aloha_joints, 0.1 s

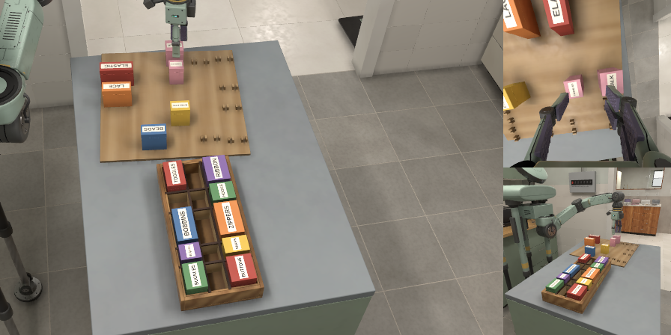R joints -78 112 79 91 -113 -100 -2, 674 245 997, 0 -1 -100, 26 97 -1, 61. Torso joints 606. Base. Camera 462 -1129 2136, 21 61 -76, 97 -23 8
[-1.366, 1.961, 1.378, 1.581, -1.978, -1.741, -0.031, 0.51, 0.606, 0.000, 0.000, 0.000]

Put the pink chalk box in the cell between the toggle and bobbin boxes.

[-1.395, 1.951, 1.409, 1.520, -1.948, -1.738, -0.061, 0.51, 0.607, 0.000, 0.000, 0.000]
